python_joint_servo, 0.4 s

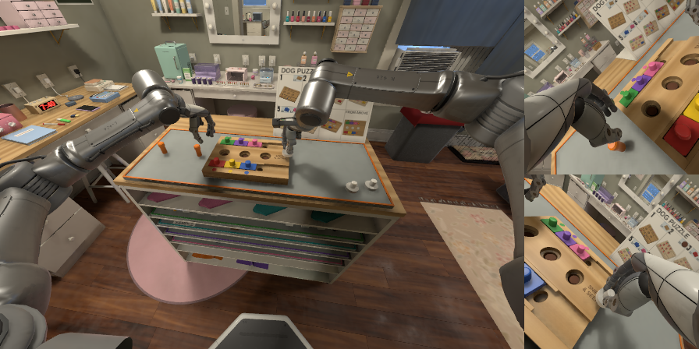R joints 91 51 -76 101 -116 70 -113, 650 -66 956, 4 1 -100, 99 12 4, 8, tips 17 38 133, 26 62 135, 6 62 135, -11 46 60. L joints 54 58 -37 110 62 -75 31, 700 246 960, 4 -2 -100, -91 41 -4, 33, tips 15 -26 134, 25 -75 135, 7 -75 135, -11 -43 71. Torso joints 620. Camera 138 5 1322, 71 3 -70, 5 -100 0
right.servo_j([1.584, 0.898, -1.318, 1.756, -2.024, 1.229, -1.964])
right.gripper.move(0.008)
right.move_thumb(0.017, 0.038, 0.133)
right.move_index(0.026, 0.062, 0.135)
right.move_middle(0.006, 0.062, 0.135)
right.move_ring(-0.011, 0.046, 0.060)
left.servo_j([0.947, 1.019, -0.650, 1.922, 1.085, -1.302, 0.541])
left.gripper.move(0.033)
left.move_thumb(0.015, -0.026, 0.134)
left.move_index(0.025, -0.075, 0.135)
left.move_middle(0.007, -0.075, 0.135)
left.move_ring(-0.011, -0.043, 0.071)
torso.move(0.620)

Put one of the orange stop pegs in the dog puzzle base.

right.servo_j([1.632, 0.714, -1.319, 1.637, -2.050, 1.274, -1.905])
right.gripper.move(0.000)
right.move_thumb(0.017, 0.056, 0.126)
right.move_index(0.024, 0.052, 0.131)
right.move_middle(0.007, 0.054, 0.131)
left.servo_j([0.874, 1.094, -0.631, 1.930, 1.099, -1.245, 0.514])
left.gripper.move(0.032)
torso.move(0.622)
